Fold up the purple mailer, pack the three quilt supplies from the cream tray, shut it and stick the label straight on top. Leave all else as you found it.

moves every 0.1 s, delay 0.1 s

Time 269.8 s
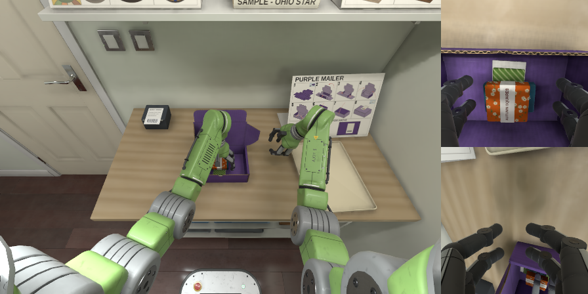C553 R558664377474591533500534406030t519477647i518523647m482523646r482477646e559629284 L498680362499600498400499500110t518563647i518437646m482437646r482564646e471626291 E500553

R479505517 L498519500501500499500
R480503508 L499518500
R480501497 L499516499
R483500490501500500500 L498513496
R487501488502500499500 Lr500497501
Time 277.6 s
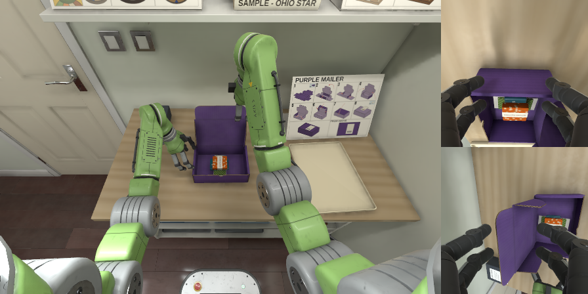C553 R520613380499593537501537407059t519462646i518538647m482538647r482462647e537603297 L469670365534594500499500600080t519549647i518452646m482452647r482548647e451622289 E500553

L500499499
L499499499
R500499498
hold
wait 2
R484501514500500499500e490492511 L501503499
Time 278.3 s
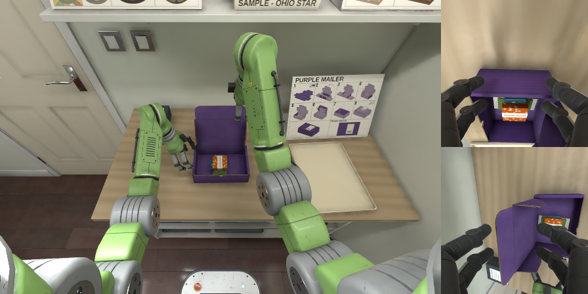C553 R520613379499593537501537407059t519462646i518538647m482538647r482462647e537603297 L468670365534594500498500600080t519549647i518452646m482452647r482548647e451622289 E500553

R468502529e482484523 L501507498
R460501536 L500509498
R462502537 L500509499
R475503541 L501508498
R488509542 L502511497500499500500
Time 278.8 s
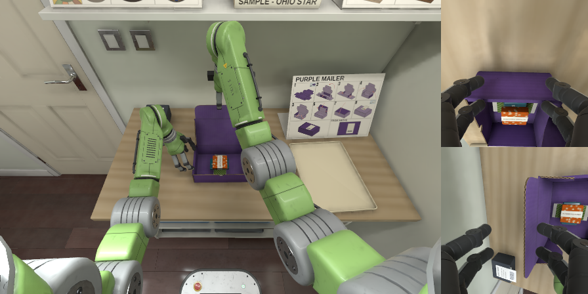C553 R503614396500593536502536407060t519462646i518538647m482538647r482462647e528593308 L469672366535594501498500600080t519549647i518452646m482450646r482547646e451623288 E500553

R497522531 L502511497
R500533513
R501527491 Lm500502501r500501500
R501523471499499500500 Lr500502501
R501523463497499499500i500508501m500509501 Lm500502502
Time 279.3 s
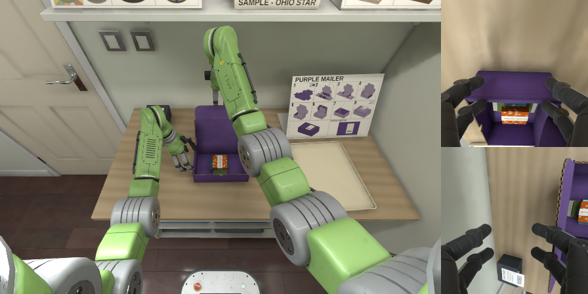C553 R501621405499593537501537407052t519462646i518530646m482530646r482462647e526590316 L469673367536593501498500600080t519549647i518452646m482452645r482548646e451623290 E500553

R502522463496500499500i500511501m500511501
R502510466496500500500m500509501 Lr500500501
R501502465495500501500i500501500 Lm500502502
R501506464495500500500
R501510464494500499500i500498500m500502500 Lm500504502r500503501
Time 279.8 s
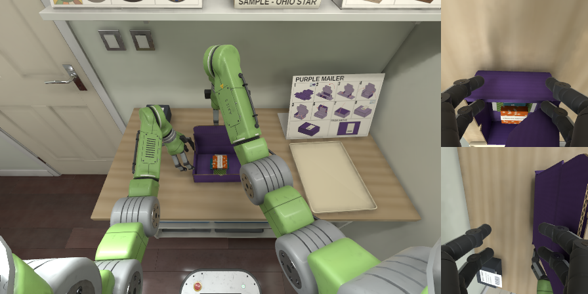C553 R502627384499596529502529404061t519462646i518540647m482541647r482462647e528602304 L469672366536593501498500600080t519548647i518452646m482450646r482546647e450623289 E500553

R501514466493500500500 Lr500503501
R501517469493500500500m500501499
R501521471493500500500m500500499 Lr500503500
R501523472493500500500t500497500i500503500m500504499r500497500 Lm500503501
R501526475493500500500t500492500i500507500m500510500r500492500
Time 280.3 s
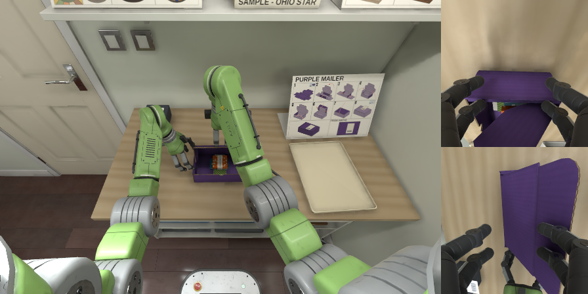C553 R502636367500598518502518402060t519462646i518538647m482539646r482462647e530608294 L469672366536593501498500600080t519548647i518452646m482451647r482547647e451623290 E500553

R501528479493500499500t500497500i500503500m500506500r500498500 Lm500504501
R501530481494500499500t500495500i500506500m500510500r500494500 Lr500503500
R501532483495500500500t500491500i500510500m500516499r500491500
R501534486t500490500i500510500m500518499r500490500 Lm500504502r500503501
R501534489m500515499e505518487
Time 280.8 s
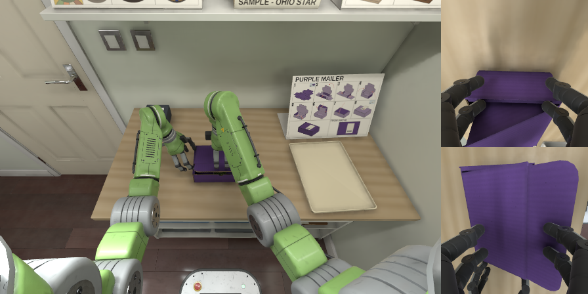C553 R503652356500600508502508400081t519451647i518549647m482551646r482452647e533616286 L469672366536593500498500600080t519548647i518452646m482451646r482548646e451623290 E500553

R501531491 Lr500504501
R500526493502500500500
R500524494504500500500m500501499
R501523496506500500500m500499500
R502520498513500500500m500497500
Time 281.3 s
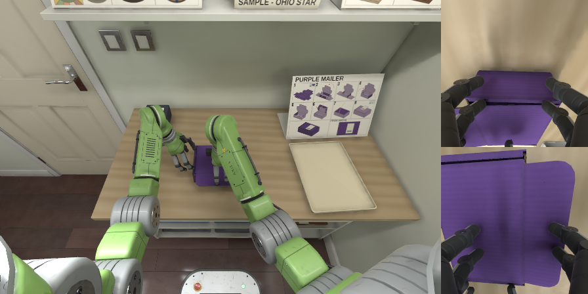C553 R503667352501599511502511401090t519447646i518553647m482561645r482447647e535626279 L469672367536593500498500600080t519548647i518452646m482451647r482548647e451623290 E500553

R501516501520499500500m500495501 Lm500504501
R501512503520499501500m500494501
R501510505515500501500m500495501 Lr500504500
R501507505509500501500
R501503503503500500500m500497500
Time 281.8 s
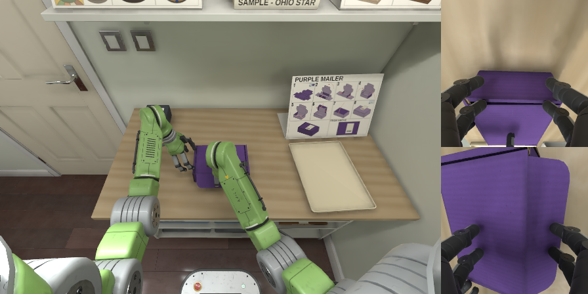C552 R502673354500593538502538407092t519447646i518555646m482556646r482447647e539636267 L469672367536593501498500600080t519548647i518452646m482453646r482549647e450623291 E500553

R502497497492500500500i500497501
R502490493482500500500m500496500
R501481495479500499500i500497501m500497501
R500477498478500499500m500499500 Lr500503500
R500475499481500500500m500501500
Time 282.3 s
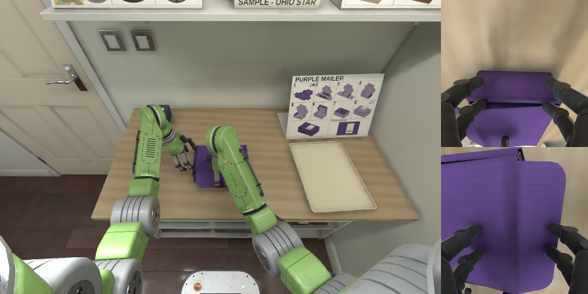C553 R503668350501599514502514401089t519447646i518552647m482552647r482447647e537630274 L469672367536593501498500600080t519548647i518452646m482452646r482548646e450623290 E500553

R500474499484500500500i500500499m500501500
R500476499489500500500 Lm500504502
R500479499494500500500i500501500
R501486498501500500500e502483496 Lr500504501e502506496
R501493498506500500500i500501500e504496489
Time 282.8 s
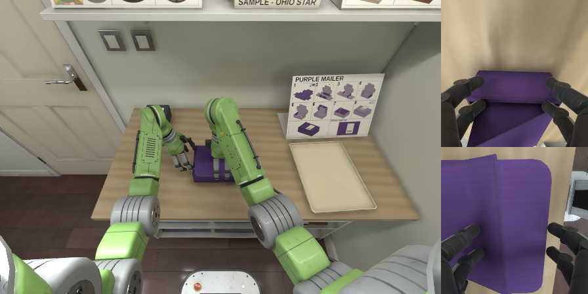C553 R503656348501600494502494400090t519447646i518552647m482553647r482447647e533615285 L469672366536593500498500600080t519548647i518452646m482451647r482548646e451623290 E500553

R501498498505500501500e503503491
R501500500
hold
hold
hold
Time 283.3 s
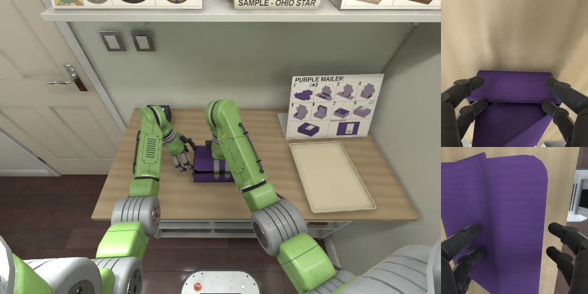C553 R503655348500600499502499400090t519447646i518553647m482553647r482447647e534615282 L469673367536593500498500600080t519548647i518452646m482452647r482548647e450624290 E500553

Lm500504501
hold
R501501501 Lr500504500
hold
Lm500504501
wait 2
R499498502492501499500e500501500 Le502500495
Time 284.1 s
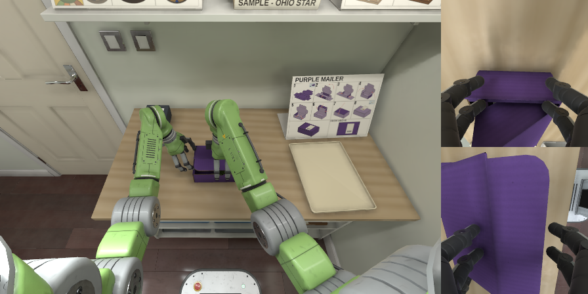C553 R503655348500600499502499400090t519447646i518553647m482553647r482447647e534615282 L469673366536593501498500600080t519548647i518452646m482452646r482548646e450624290 E500553

R498497504485501499500
R498498507486501500500
R500500507492500500500
R501500506495500500500
R501500506496500500500
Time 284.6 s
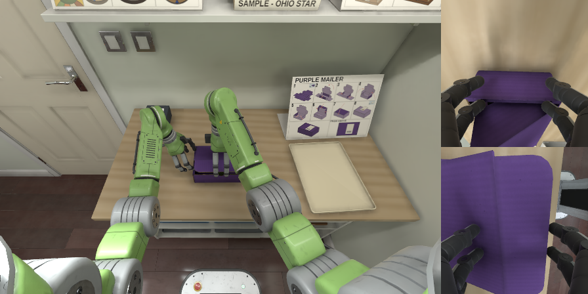C553 R502655350501598481501481402090t519447646i518553647m482553647r482447647e532608292 L469673366536593501498500600080t519548647i518452646m482451646r482548646e451623290 E500553

hold
hold
hold
R501499496501500500500m500498500
R501498493502500500500
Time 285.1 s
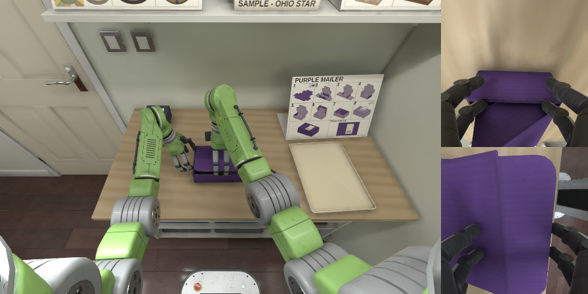C553 R502655351501598479501479402091t519447646i518554646m482554646r482447647e531606295 L469673366536593501498500600080t519548647i518452646m482451646r482548646e451623290 E500553

R501498494m500499500 Lm500505502
R500499498498500500500e500494501 Lr500505501
R500501503497500500500e499490507 Le502503496
R500501506497500500500e499491508
R501501506497500500500e499492509 Le502506496
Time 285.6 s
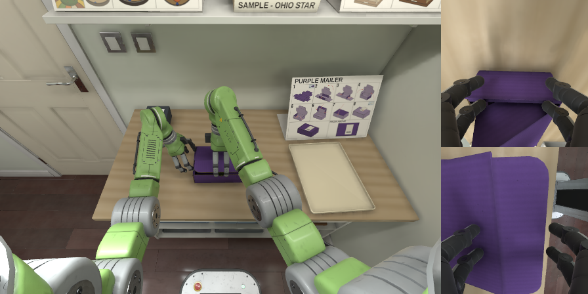C553 R502655350501597478501478403091t519447646i518553646m482553646r482447647e531606294 L469674367536593501498500600080t519548647i518452646m482452647r482548647e451624290 E500553

R501500505497500501500e499493508
Re500496504 Lm500505501e502506496
R501500501500500500500
Lr500505500
hold
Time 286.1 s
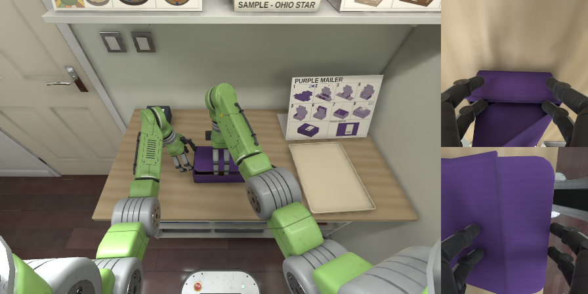C553 R502655351501597475501475403091t519447646i518554646m482554646r482447647e531602297 L469674366536593501498500600080t519548647i518452646m482452647r482548647e450624290 E500553

R501501501501500500500
R501504501505500500500
R501506500509500500500i500498501e503513485 Le502505496
R501506500511500500500m500497501
R500506501512500500500 Lr500504500
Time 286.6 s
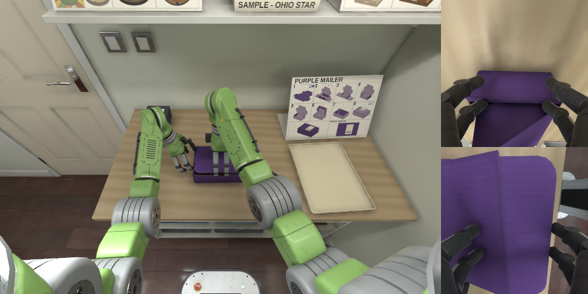C553 R502657352501599484501484401093t519447646i518555646m482556646r482447647e532606293 L469674366536593501498500600080t519548647i518452646m482452646r482549647e451624290 E500553

R500507502513500500500
R501508503512500500500i500495500m500494501
R501509505511500500500i500494500
R500509505510500500500t500501500i500498500m500498500r500502500 Lm500504501
R500508504509500500500t500505500i500495500m500495500r500508500
